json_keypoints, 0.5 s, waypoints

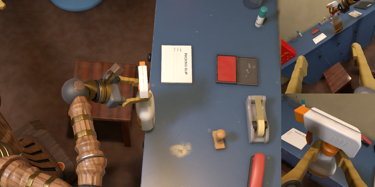R 493 -345 1019, 81 -38 -45, -42 -91 0, 29. L 382 128 1115, 38 -83 -40, -92 -38 -8, 100. Camera 125 -799 2201, 27 34 -90, 76 -65 -2
{"right": {"points": [395.5, -299.6, 1072.6, 503.0, -322.7, 1018.7, 482.5, -366.7, 1018.5]}, "left": {"points": [336.3, 228.0, 1163.6, 326.9, 105.3, 1110.3, 437.4, 151.0, 1120.5]}}

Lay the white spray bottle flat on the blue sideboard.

{"right": {"points": [394.9, -298.4, 1061.4, 500.7, -325.4, 1007.6, 483.8, -361.6, 1007.5]}, "left": {"points": [335.7, 228.4, 1163.7, 326.5, 105.7, 1110.3, 436.9, 151.5, 1120.7]}}
